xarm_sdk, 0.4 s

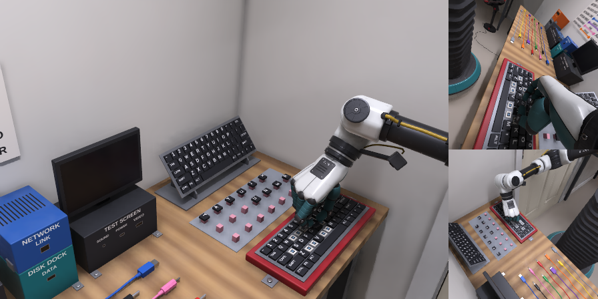R 396 -416 836, 1 0 -100, 37 93 0, 4, tips 18 32 107, 18 59 108, 7 44 66, -10 41 59, -21 41 53. Base. Camera 202 226 1360, 47 -73 -49, -82 -56 5
arm.set_servo_cartesian([395.9, -415.8, 836.2, -179.9, 0.4, 158.5])
arm.set_gripper_position(38)
arm.move_thumb(18.0, 32.2, 106.9)
arm.move_index(18.1, 59.2, 108.1)
arm.move_middle(6.8, 43.9, 66.4)
arm.move_ring(-9.5, 40.8, 59.4)
arm.move_little(-21.2, 40.9, 53.4)
base.move(0.0, 0.0, 0.0)

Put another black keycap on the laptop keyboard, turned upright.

arm.set_servo_cartesian([375.7, -417.4, 827.3, -180.3, 0.2, 173.2])
arm.set_gripper_position(0)
arm.move_thumb(18.3, 35.4, 105.4)
arm.move_index(19.3, 55.8, 106.7)
arm.move_middle(6.8, 43.9, 66.3)
arm.move_ring(-9.6, 40.9, 59.3)
arm.move_little(-20.9, 40.9, 53.3)
